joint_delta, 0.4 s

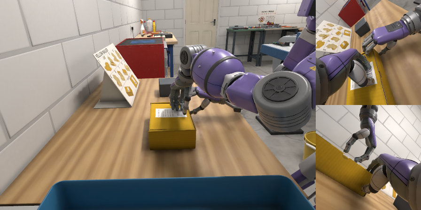R joints 32 25 -47 100 113 32 -91, 531 -36 856, 76 17 -63, 60 19 78, 49, tips 15 16 124, 21 78 126, 4 82 126, -13 78 122. L joints 71 28 -54 94 53 -73 -11, 531 52 888, 3 16 -99, -53 84 12, 32, tips 15 -22 124, 22 -68 125, 4 -72 125, -13 -72 122. Torso joints 456. Base. Camera 395 747 1210, 29 -87 -39, -95 -30 -4

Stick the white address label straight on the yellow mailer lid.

R505499498491515498494484t500500500i500497499m500488498r500500500 L550447503344533520408505t500500500i501490502r500500500 B500500500
